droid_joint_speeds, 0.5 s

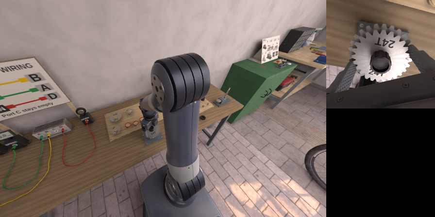R joints -1 22 111 0 47 -30, 393 9 92, 0 0 -100, 51 -86 0, 100. Torso joints 530. Base. Camera 12 117 688, 62 -31 -72, -45 -89 0

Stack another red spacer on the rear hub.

[0.00, -0.04, -0.02, 0.00, 0.06, 0.00, 0.01, 0.000, 0.000, 0.000, 0.000]
